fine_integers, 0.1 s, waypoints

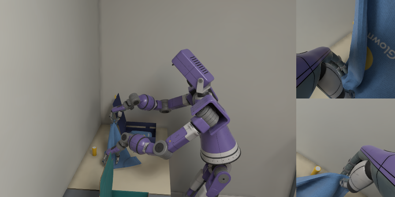R 631 -141 245, 19 1 -98, 98 5 19, 0, tips 16 41 123, 21 57 125, 4 56 125, -12 51 122. L 606 44 28, 0 0 -100, -100 -6 0, 42, tips 15 -18 124, 21 -75 126, 4 -75 125, -12 -76 122. Base. Camera 263 1524 1008, 7 -94 -32, -99 -9 4
63064,-14109,24491,20733,21715,2087,38,1575,4072,12316,2128,5651,12518,441,5570,12463,-1237,5126,12174,60625,4384,2820,-22797,21564,-3,4168,1480,-1843,12433,2103,-7479,12555,358,-7542,12529,-1236,-7621,12172,0,0,0

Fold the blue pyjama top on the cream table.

63046,-14136,24484,20740,21738,2035,0,1605,5144,11924,2062,4846,12212,375,5333,12323,-1237,5206,12174,60625,4305,2509,-22748,21515,-137,4180,1459,-1782,12431,2105,-7646,12553,353,-7627,12535,-1239,-7606,12170,-37,8,1
